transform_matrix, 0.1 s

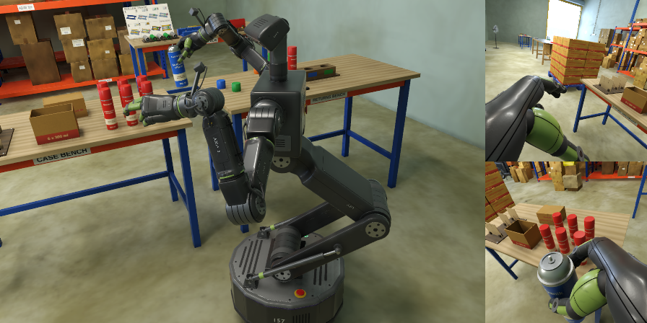R 455 -152 1121, 50 50 -70, 70 -71 0, 45, tips 16 12 125, 20 72 126, 8 73 123, -10 43 56, -22 42 51. L 336 393 1094, 60 -56 -57, -80 -49 -36, 96, tips 15 12 123, 23 -106 124, 6 -106 125, -10 -40 66, -21 -39 59. Base. Camera -160 1360 1472, 21 -86 -46, -98 -21 -6
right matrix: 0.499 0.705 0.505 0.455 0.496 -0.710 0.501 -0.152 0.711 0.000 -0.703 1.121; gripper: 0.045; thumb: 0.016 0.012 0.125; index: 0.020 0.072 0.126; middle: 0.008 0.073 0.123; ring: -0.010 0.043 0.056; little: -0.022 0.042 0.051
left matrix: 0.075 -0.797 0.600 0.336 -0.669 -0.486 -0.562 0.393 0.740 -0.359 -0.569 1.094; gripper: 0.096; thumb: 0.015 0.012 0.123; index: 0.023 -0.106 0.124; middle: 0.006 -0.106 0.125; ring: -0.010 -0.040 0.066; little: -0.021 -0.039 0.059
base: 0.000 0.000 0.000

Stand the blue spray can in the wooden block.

right matrix: 0.499 0.704 0.505 0.454 0.496 -0.710 0.500 -0.152 0.710 0.001 -0.704 1.122; gripper: 0.030; thumb: 0.020 0.046 0.117; index: 0.020 0.046 0.117; middle: 0.008 0.068 0.122; ring: -0.011 0.042 0.056; little: -0.021 0.041 0.052
left matrix: 0.074 -0.796 0.600 0.335 -0.668 -0.487 -0.563 0.394 0.740 -0.360 -0.568 1.095
base: -0.035 -0.026 -0.084
